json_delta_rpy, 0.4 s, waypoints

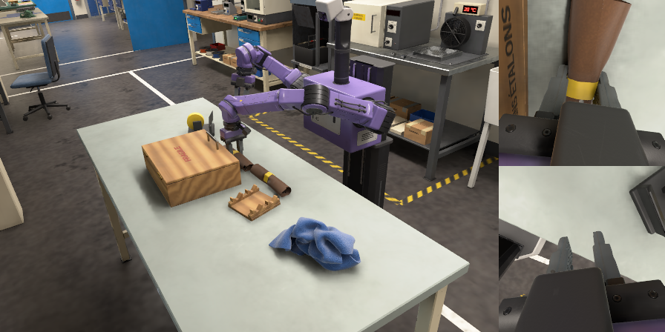R 399 -252 1040, 22 1 -98, 67 -73 14, 29. L 534 -63 899, 0 0 -100, -100 -3 0, 35. Base. Camera 1118 1264 1644, -38 -79 -48, -88 47 -8

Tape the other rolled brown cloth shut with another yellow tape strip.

{"right": {"position": {"x": -0.6, "y": -1.8, "z": 1.0}, "rotation": {"roll": 0.0, "pitch": 0.6, "yaw": -0.9}}, "left": {"position": {"x": 0.2, "y": 0.0, "z": 0.0}, "rotation": {"roll": 0.0, "pitch": -0.1, "yaw": 0.1}, "grip": 0.25}, "base": {"forward": 0.1, "left": 0.0, "turn_left": 0.0}}
